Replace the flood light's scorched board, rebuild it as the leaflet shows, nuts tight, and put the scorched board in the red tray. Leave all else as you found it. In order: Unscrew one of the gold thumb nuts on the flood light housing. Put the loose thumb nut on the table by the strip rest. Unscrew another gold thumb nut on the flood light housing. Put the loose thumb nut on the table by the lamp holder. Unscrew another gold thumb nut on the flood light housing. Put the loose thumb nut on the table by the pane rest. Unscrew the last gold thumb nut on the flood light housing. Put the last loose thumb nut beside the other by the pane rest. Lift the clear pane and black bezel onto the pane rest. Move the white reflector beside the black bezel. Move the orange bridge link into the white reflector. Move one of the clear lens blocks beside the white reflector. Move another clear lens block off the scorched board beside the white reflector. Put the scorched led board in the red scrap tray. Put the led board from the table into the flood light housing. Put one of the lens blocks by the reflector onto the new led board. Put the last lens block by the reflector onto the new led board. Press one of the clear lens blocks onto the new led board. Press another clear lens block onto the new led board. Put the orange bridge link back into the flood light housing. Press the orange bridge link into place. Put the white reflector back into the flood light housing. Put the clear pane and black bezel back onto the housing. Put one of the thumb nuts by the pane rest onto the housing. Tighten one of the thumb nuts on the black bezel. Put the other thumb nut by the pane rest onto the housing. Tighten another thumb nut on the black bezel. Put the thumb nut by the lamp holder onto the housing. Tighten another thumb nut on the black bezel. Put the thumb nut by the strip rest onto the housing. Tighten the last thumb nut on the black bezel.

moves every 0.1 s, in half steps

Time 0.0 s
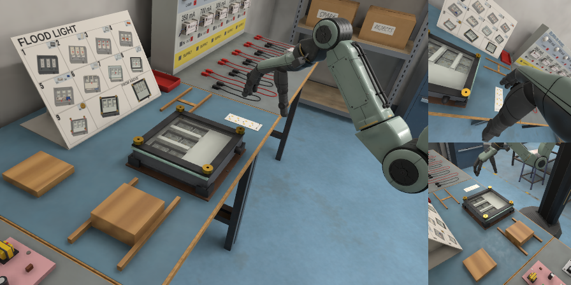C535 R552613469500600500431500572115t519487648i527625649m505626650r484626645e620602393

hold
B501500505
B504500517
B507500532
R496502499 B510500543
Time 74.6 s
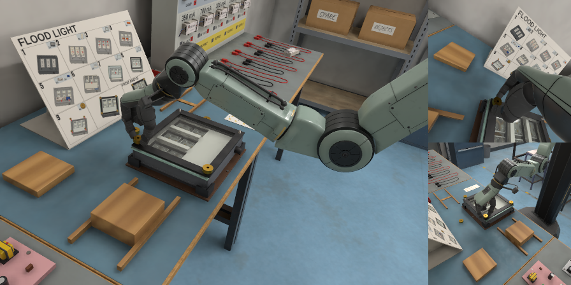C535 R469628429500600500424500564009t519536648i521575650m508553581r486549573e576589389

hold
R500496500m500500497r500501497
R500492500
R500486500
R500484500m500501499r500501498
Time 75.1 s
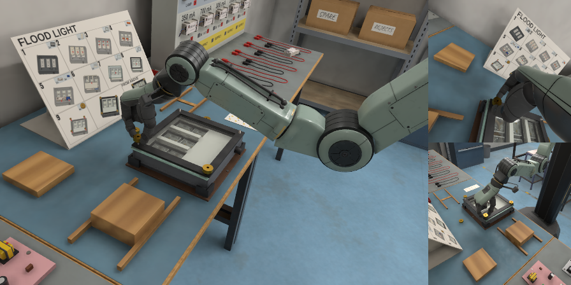C535 R469627429500600500424500564009t519537648i521575650m508553577r486551569e576589389

R501478502
R501476502
R500484500
hold
R500500500
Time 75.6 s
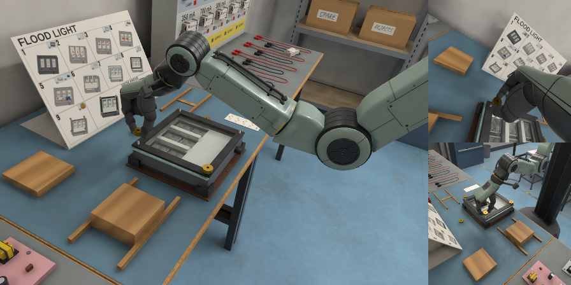C535 R469622429500600500424500564009t519537648i521575650m508554576r486552567e575588389

hold
R500500500
hold
R491500488
R473500468
R456506450
R444516438500502500500
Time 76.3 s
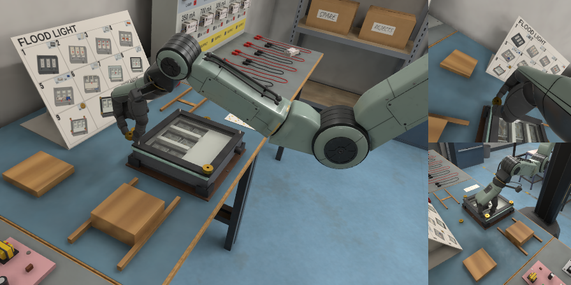C535 R466622424500600500424500564009t519537648i521575650m508554576r486552567e571586387

R450538443
R468566465
R488582485
R497574497
R500558500
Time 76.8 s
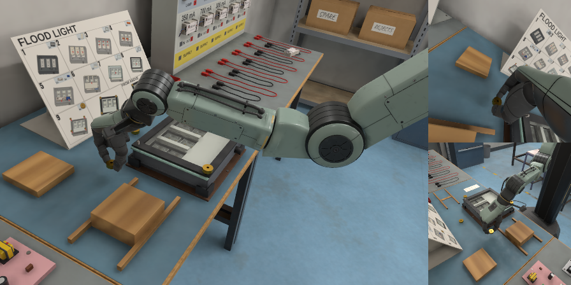C535 R456638414501600500424501565009t519537648i521575650m508554576r486552567e567583383

R500540500
R502522499
R502508499
hold
hold
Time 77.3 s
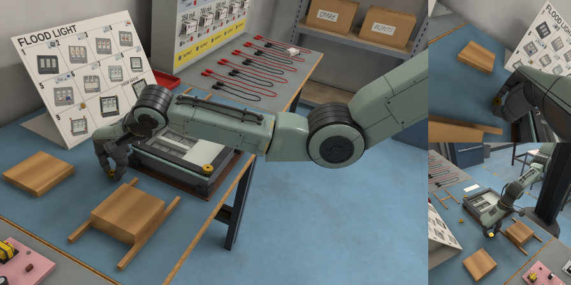C535 R456645414500600500424500565009t519537648i521575650m508554576r486552567e567584383

hold
hold
R499502502
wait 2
R501502502
hold
Rt502510498i502490497
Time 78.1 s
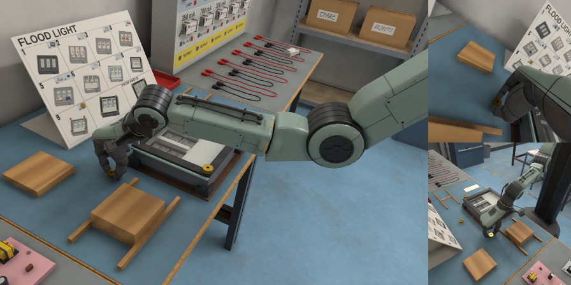C535 R456645414500600500424500565009t519536648i521575650m508554576r486552567e567583384

Rt501503499i501496499
Rt499500500i500501500
Rt499500500
Rt500500499i499502500
hold
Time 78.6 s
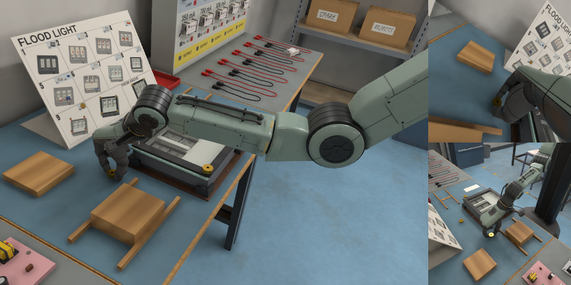C535 R456645414500600500424500565012t519534648i521576650m508554576r486552567e567583384

Rt500499500i499503500
Rt500499500
R500496500t500499500i499504500
R500472500
R500444500m500499503r500499503
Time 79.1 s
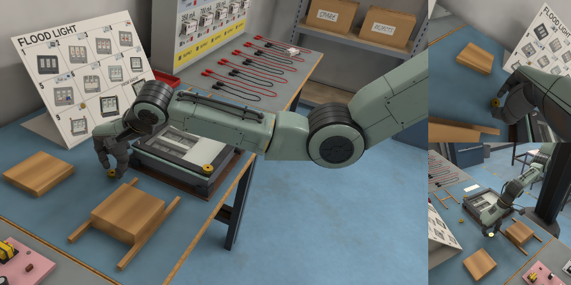C535 R456641414500600500424500565015t519532648i520580649m508554576r486551567e567584384

R499418498m500498508r500497507
R508408498t501500501m500498509r500497509
R530414496t501499501m500497505r500498507
R559432495m500499504r500500505
R582462491
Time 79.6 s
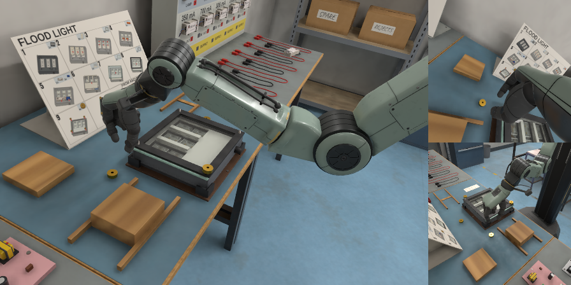C535 R465620413499600500424499565015t520532649i520581650m508550586r486548578e571587383

R594486490i500500501r500500502
R600500488m499501502
R600502488
R601502490m500501502
R601502490m500501502
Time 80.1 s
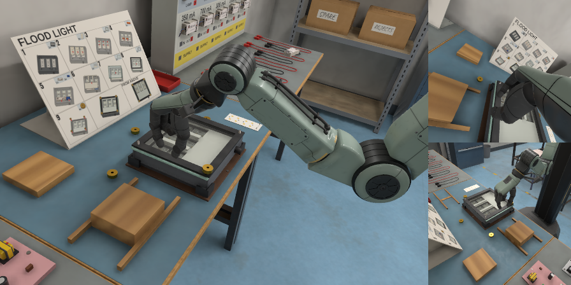C535 R492619410499600500424499565016t520531649i520581651m508551589r486548579e593599380

R600502488
R596502489
R578502492
R557502495
R531502498
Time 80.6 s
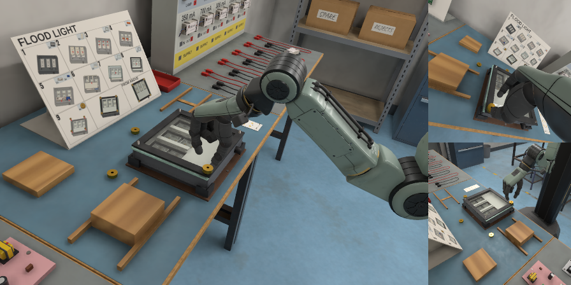C535 R513619408499600500424499565016t520531649i520581651m508552590r486548579e612604376

hold
hold
hold
hold
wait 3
R499500498
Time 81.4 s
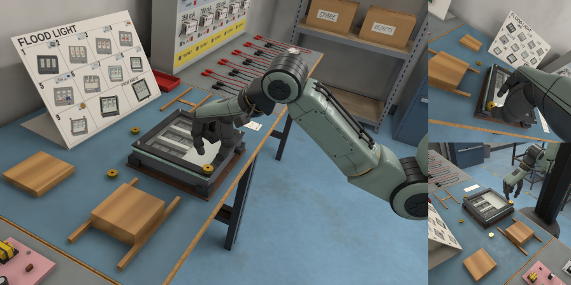C535 R513620408500600500424500565016t520531649i520581651m508552590r486548579e613604376

hold
hold
hold
R500518500t500501500i500499500
R502536499
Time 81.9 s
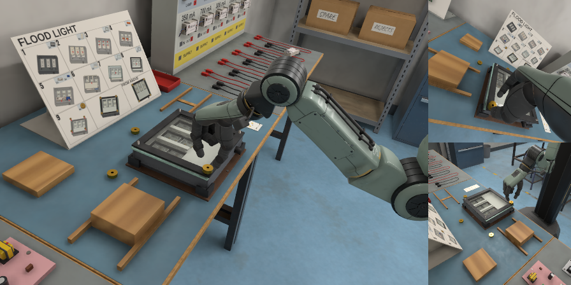C535 R513622408500600500424500565015t520532649i520581651m508552590r486548579e613604376

R502540499
R504534499
R518520499
R530506496
R513500488
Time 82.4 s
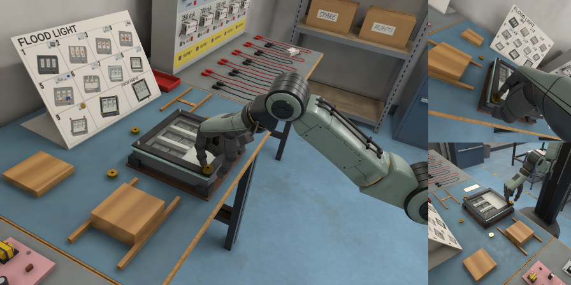C535 R517628407500600500424500565018t520532649i520586651m508552590r486548579e620605375

R492502477i500494499
R486502464i501491498
R487502460i502489498
R480500480i502487497
R471498510i501489498
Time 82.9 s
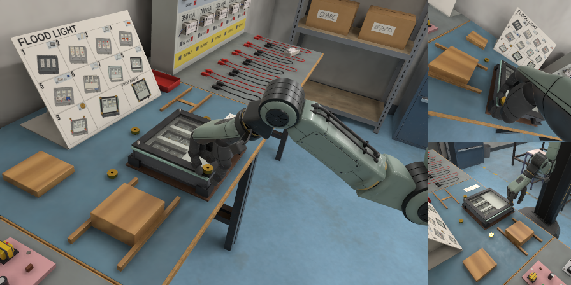C535 R512628401500600500424500565013t520532649i521576649m508552590r486548579e618605374

R472498534i499500500
R485500545i499504501
R506500538
R520498530
R520500536t494505499
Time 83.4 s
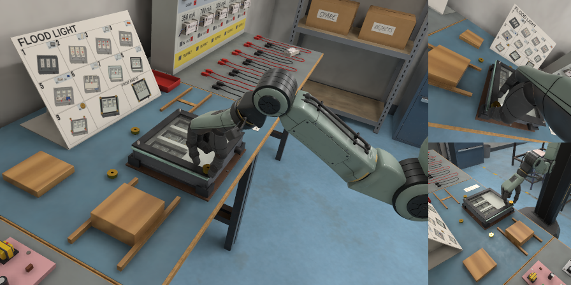C535 R512628410500600500424500565021t525525650i520579650m508552590r486548579e614604376

R513502540t492508498
R520500520t493512498
R530500490t498511498
R528498464t501501500
R515498455t503498500
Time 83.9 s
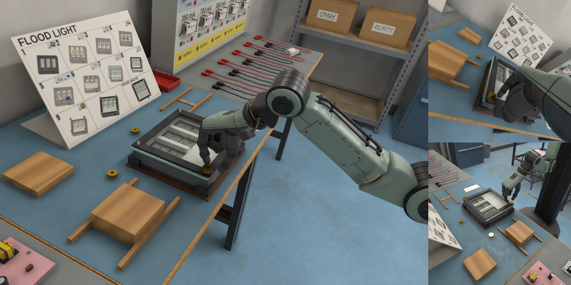C535 R518628409500600500424500565011t518535648i520579650m508552590r486548579e620605375

R494500462t502497501
R479502468
R480502462i501493499
R487502458i501491499
R483502482i502489499
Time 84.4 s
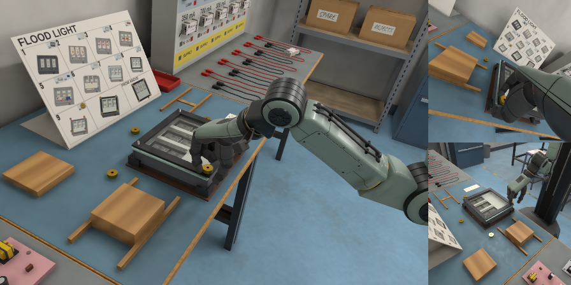C535 R514628401500600500424500565016t519533649i520585651m508552590r486548579e619605374

R472500511i501490499
R472500536i500499500
R483500546i499502500
R504498538i499503500
R521498532
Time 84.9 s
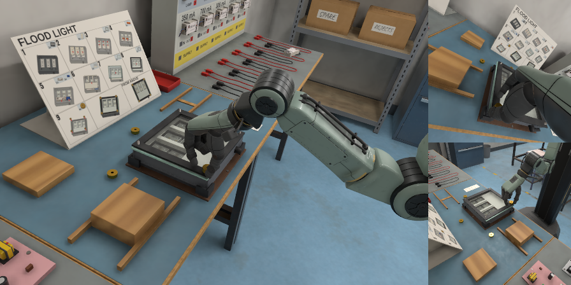C535 R511628409500600500424501565019t524527650i520578650m508552590r486548579e613604376

R520500538
R513500540t494508498i500501500
R518500520t495512497
R530500490t498511498
R530500463t501502500
